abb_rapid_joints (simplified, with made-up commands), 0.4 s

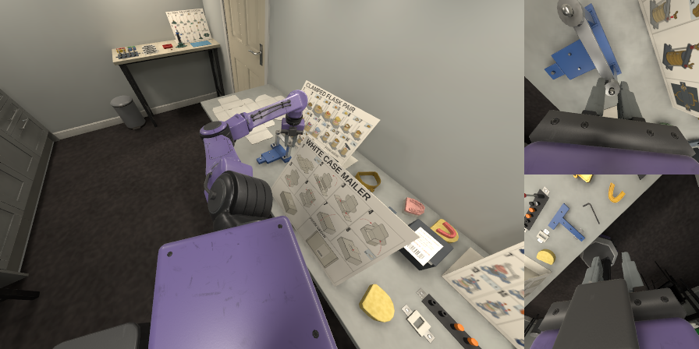R joints 155 81 51 110 -16 -143 102, 402 -403 351, 1 0 -100, -29 -96 0, 35. L joints 141 109 45 87 -67 -114 -89, 352 649 113, 0 0 -100, 94 -35 0, 24. Torso joints 814. Base. Head 76 52. Camera 69 73 674, 15 60 -79, 97 -25 0
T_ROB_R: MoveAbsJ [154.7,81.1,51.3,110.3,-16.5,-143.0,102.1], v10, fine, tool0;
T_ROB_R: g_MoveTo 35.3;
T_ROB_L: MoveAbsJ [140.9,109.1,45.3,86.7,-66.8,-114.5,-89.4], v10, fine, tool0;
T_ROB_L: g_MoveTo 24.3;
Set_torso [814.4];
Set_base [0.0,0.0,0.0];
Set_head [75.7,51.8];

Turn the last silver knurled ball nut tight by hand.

T_ROB_R: MoveAbsJ [154.6,81.1,51.3,110.3,-16.7,-142.8,101.9], v10, fine, tool0;
T_ROB_L: MoveAbsJ [143.3,109.9,44.2,86.6,-67.6,-116.0,-94.3], v30, fine, tool0;
T_ROB_L: g_MoveTo 0.0;
Set_torso [815.3];
